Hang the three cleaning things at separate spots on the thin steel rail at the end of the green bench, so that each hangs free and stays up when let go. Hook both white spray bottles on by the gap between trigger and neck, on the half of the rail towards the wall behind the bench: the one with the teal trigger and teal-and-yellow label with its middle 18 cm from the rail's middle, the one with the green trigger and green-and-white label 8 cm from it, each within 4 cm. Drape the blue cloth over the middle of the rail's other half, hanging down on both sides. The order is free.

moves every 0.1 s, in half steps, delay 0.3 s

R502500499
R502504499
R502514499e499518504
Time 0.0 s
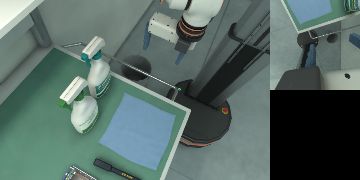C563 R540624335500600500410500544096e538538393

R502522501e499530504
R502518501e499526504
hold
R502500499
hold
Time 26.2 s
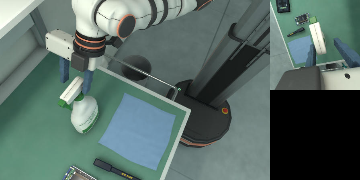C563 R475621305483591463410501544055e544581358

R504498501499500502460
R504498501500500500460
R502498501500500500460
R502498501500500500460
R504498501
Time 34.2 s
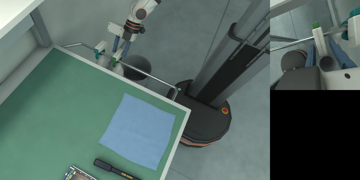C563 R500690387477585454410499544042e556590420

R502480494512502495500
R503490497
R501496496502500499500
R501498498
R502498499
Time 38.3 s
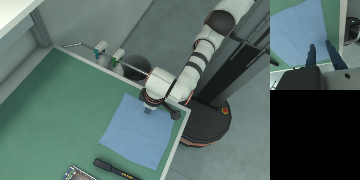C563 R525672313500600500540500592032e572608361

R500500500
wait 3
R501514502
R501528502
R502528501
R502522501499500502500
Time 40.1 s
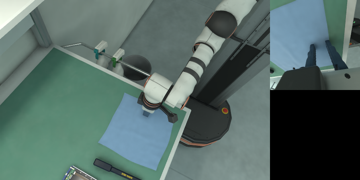C563 R525680313500600501540500592030e572607359

R502504501
hold
R502504501499500502493
hold
hold
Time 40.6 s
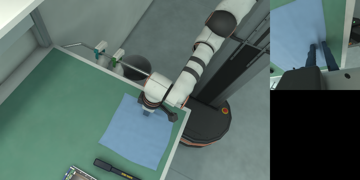C563 R525680314500600500540500592021e572607359

hold
R502504499498500499485
hold
hold
hold
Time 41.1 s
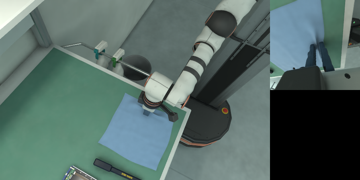C563 R525680314500600500540500592011e572608360

R501498498
R501488498
R501472498
R502456501
R504454501
R504464501
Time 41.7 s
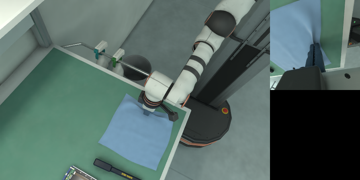C563 R525679314500600500540501592002e572608361

R502480501
R502492501
hold
hold
R507482506498500506500
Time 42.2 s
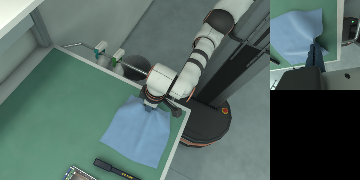C563 R525669314500600499540501592002e572609363

R511462513495500511500
R515440521491500516500
R519420528488500521500
R520408533487502525500
R522406533487500525500
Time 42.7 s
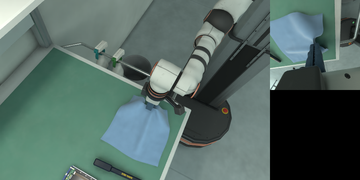C563 R526665315496600498540504592002e574611367

R524408534487500523500
R527414537489500524500
R537434546495502519500
R546460557499504510500
R551488562506504502500
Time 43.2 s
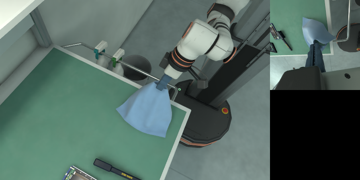C563 R531641324473595486537524590002e582616382

R548512564510502494500
R528538556513502483500
R502556544514504473500
R479564529513502468500
R470564518510502465500
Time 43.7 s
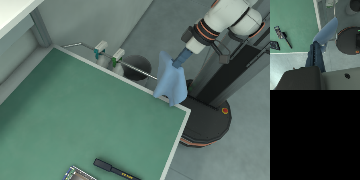C563 R543633339466593487537526589002e596618391

R471564515506504471500
R474566511503504476500
R476568510498500487500
R480568513492500498500
R482570518488500505500
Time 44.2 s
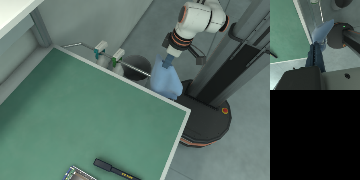C563 R537650348491600497544506590002e565602413

R485570523488500505500
R498556535498502501500
R515542548509502498500
R526534553511500497500
R530530556507500496500
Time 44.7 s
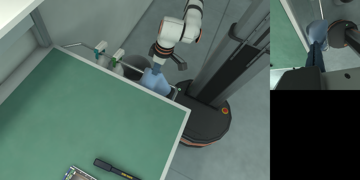C563 R532669352496599491544510589002e566601416

R529532552500500500500
R524534546490500506500
R519540537490500506500
R515548527
R510554517502500499500
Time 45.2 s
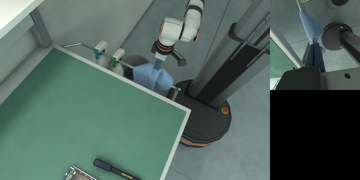C563 R538679367497600495544505590002e571599424

R504556507507500498500
R501558502511502497500
R502556501512502495500
R504548501509500496500
R504540501507500498500
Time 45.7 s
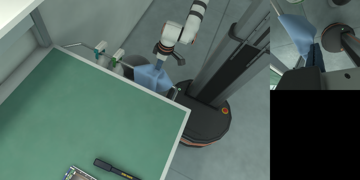C563 R541693374496600492544509590002e580603423

R502524501
R502506501504500499500
hold
hold
hold
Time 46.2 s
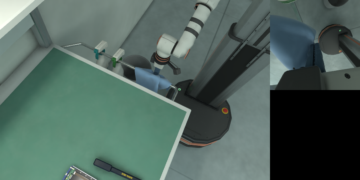C563 R541705374499600499544501590002e583611412

hold
R501500498
hold
R501500496
hold
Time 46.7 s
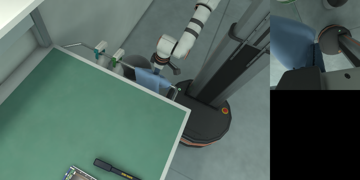C563 R541705374500600500544500590002e583611411

hold
hold
hold
hold
hold
